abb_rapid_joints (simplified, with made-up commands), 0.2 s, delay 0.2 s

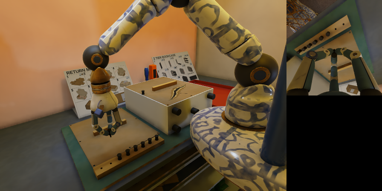R joints -33 37 31 97 -24 53 45, 336 396 130, 0 -1 -100, 88 47 0, 7, tips 0 -11 145, 10 5 145, -11 6 145. Torso joints 583. Base. Camera -130 567 434, 76 -54 -35, -60 -80 -7
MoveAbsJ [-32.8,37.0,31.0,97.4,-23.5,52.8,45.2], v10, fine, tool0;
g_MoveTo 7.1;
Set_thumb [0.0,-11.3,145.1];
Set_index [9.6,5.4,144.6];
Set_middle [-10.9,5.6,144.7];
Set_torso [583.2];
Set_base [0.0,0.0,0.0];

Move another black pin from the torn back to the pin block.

MoveAbsJ [-40.4,42.6,28.4,97.5,-26.3,47.1,52.7], v200, fine, tool0;
g_MoveTo 0.0;
Set_thumb [0.0,-0.3,139.1];
Set_index [-3.0,-3.3,136.2];
Set_middle [3.6,-2.6,135.5];
Set_base [0.1,-0.1,0.0];
